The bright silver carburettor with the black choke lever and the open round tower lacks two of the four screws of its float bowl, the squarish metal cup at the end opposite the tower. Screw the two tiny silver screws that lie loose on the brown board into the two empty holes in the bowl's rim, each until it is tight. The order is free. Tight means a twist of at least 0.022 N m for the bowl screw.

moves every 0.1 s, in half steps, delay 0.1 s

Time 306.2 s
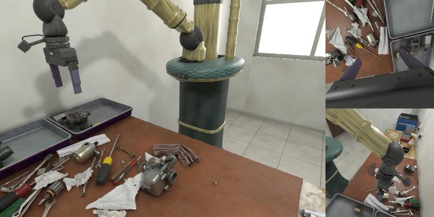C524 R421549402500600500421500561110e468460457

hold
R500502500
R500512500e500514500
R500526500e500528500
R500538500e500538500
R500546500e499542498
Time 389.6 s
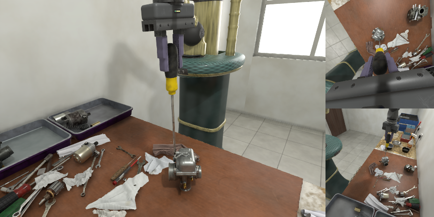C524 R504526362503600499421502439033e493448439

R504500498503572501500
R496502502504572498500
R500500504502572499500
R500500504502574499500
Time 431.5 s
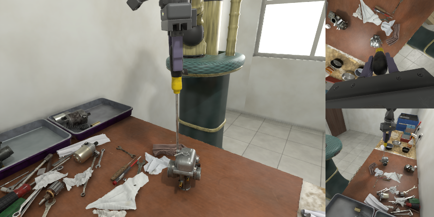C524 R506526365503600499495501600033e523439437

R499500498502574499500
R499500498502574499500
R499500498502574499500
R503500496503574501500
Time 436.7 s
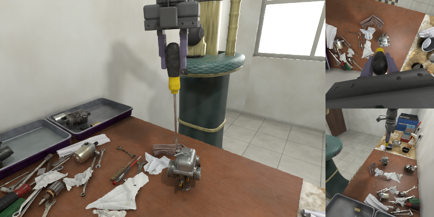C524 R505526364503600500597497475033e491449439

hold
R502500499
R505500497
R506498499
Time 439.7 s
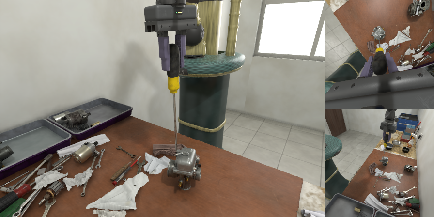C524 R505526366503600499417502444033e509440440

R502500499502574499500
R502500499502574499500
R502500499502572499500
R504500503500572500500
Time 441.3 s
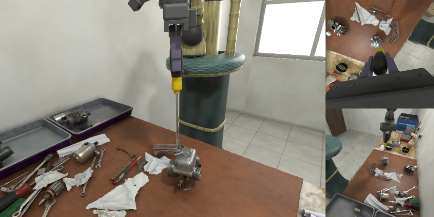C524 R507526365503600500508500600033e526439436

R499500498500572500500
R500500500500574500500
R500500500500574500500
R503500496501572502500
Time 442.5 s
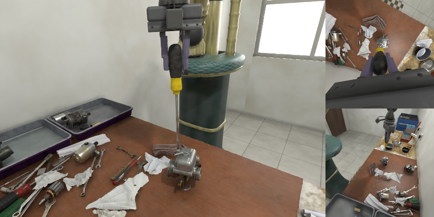C524 R506526365503600500600497493033e537442432

hold
R497496499498478501500
R496492497498452501500
R498492501496424502500
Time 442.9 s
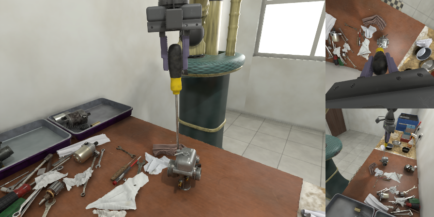C524 R506526365503600500600497499033e536442432

R503496505496404502500
R504498503498396501500
R506496504498394501500
R503496505496394502500
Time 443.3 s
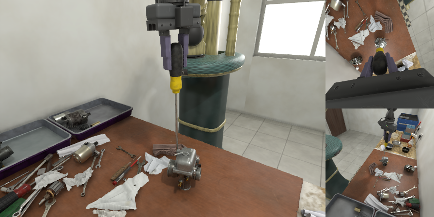C524 R506526365502600499578499562033e532440434

R498500505496394502500
R496500502498394501500
R498498501498394501500
R498498501498394501500
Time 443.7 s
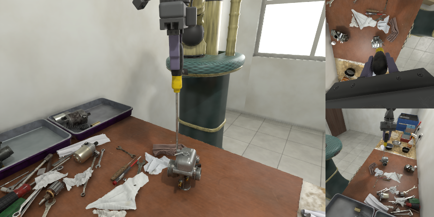C524 R507525366502600499509501600033e526439437

R499498503498392501500
R498498501498394501500
R501498506496394502500
R501498506496394502500
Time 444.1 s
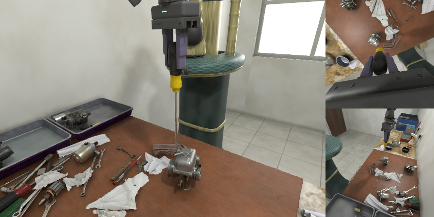C524 R506525366502600499434502575033e520438438

R498498501498394501500
R496500502498392501500
R496500497498394501500
R498498496498392501500
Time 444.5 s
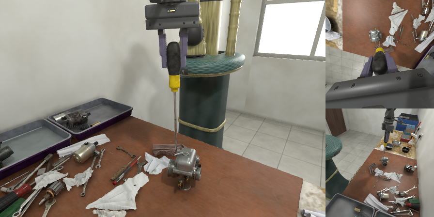C524 R505525366502600499400502504033e514438440

R502498499496392502500
R501500502496394502500
R497498499498394501500
R498498496498394501500
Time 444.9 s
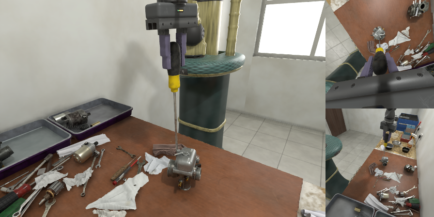C524 R505525366502600499429501430033e508440440

R500500500496394502500
R503500501496392502500
R504496498498394501500
R497498495498394501500
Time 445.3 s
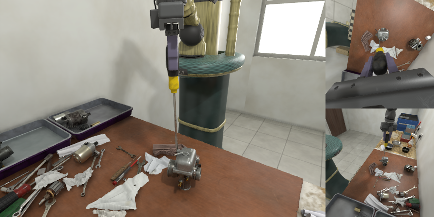C524 R505526365502600499503499400033e502442441

R497502495498394501500
R501498502496394502500
R499496503496398500500
R504498498498416501500
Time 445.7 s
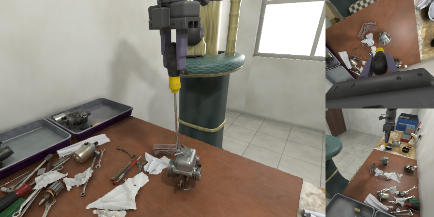C524 R505525365502600499574498433033e496445440

R503500501498440501500
R504500500498468501500
R502498499500490500500
hold
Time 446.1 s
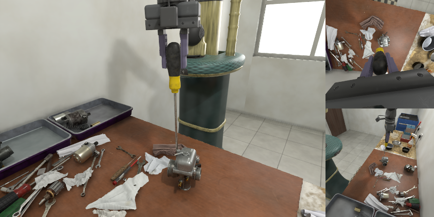C524 R506525365502600499597497474033e492447441

hold
R501498502500500500500
hold
R501500502
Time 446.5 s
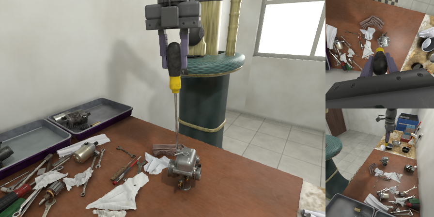C524 R506525364502600499597497475033e492448440

R504502503
R505502506500510500500
R503502505500526500500
R499502498502546499500
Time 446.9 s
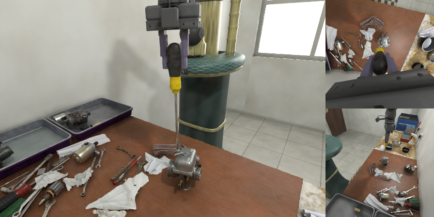C524 R506526365502600499596497472033e492447441

R499502498502562499500
R500500500502570499500
R499502503502572499500
R499502503502572499500
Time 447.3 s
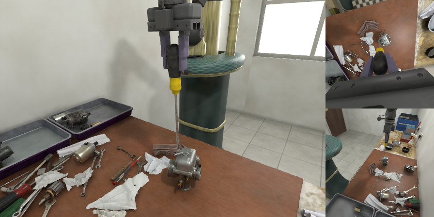C524 R506526365503600499575498434033e495445440

R499502503502572499500
R499502503502574499500
R497500504502574499500
R497500504502574499500
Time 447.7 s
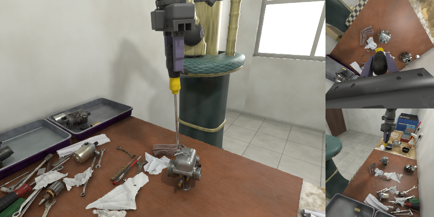C524 R506526365503600499529498404033e500443440

R498500505502574499500
R502500504503574501500
R505500502503572501500
R502500504502572499500
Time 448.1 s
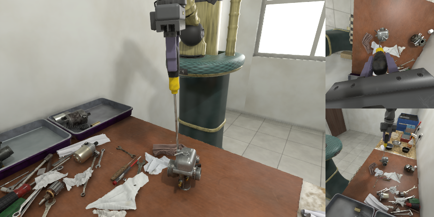C524 R506526366503600499473500404033e505441441

R498500501504574498500
R498500501504572498500
R502500504502572499500
R500500504502574499500
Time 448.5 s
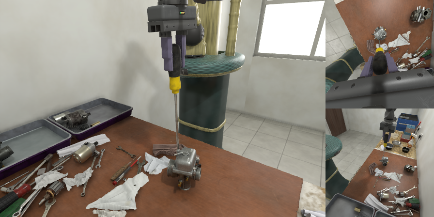C524 R506526366503600499426501433033e509439440

R503500505502574499500
R504500498504572500500
R505500497504572500500
R503500501502572499500
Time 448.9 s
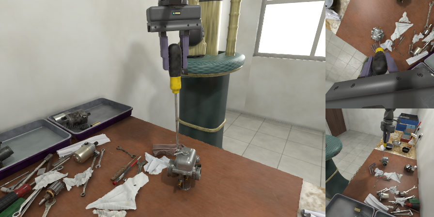C524 R506526367503600499402502483033e513438440

R503500501502572499500
R504500503502572499500
R503500501502572499500
R505500502502574499500
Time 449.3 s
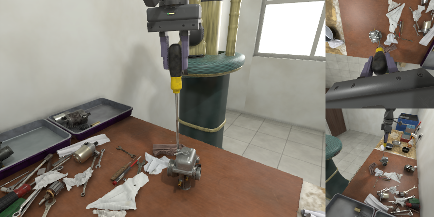C524 R506526367503600499407503537033e517438439

R503500496504572498500
R503500496504572498500
R502502495504574498500
R504502498502574499500
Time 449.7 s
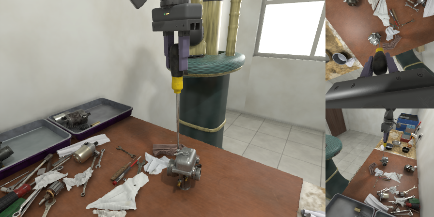C524 R507526366502600499441502581033e522438438

R504500498502572499500
R500500500501572497500
R497500499501574497500
R501500497502574499500
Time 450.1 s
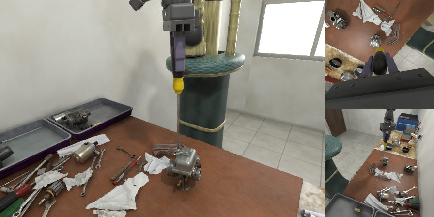C524 R507526366502600500486501599033e526439437

R499500498502574499500
R504500503500572500500
R501500497502572499500
R500500496502574499500
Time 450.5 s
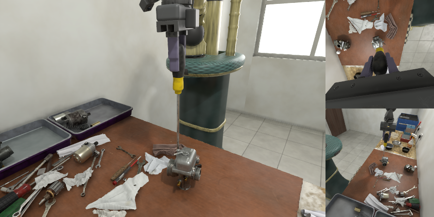C524 R508526366502600499547500588033e530439436

R496500495502574499500
R496500500500572500500
R496500500500572500500
R496500502500572500500
